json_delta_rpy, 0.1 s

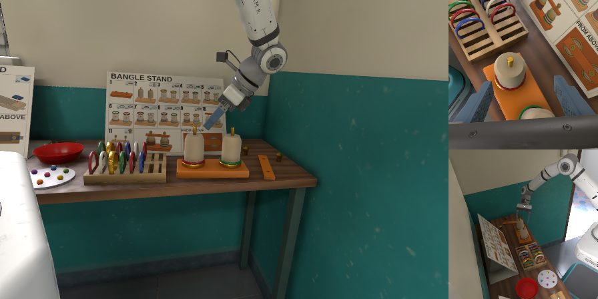R 590 230 166, -25 57 -79, 81 56 15, 77. Base. Camera 164 -291 302, 64 70 -32, 75 -66 7

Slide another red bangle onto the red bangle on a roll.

{"arm": {"position": {"x": -13.1, "y": 15.1, "z": -1.2}, "rotation": {"roll": -3.1, "pitch": -2.3, "yaw": 1.6}}}
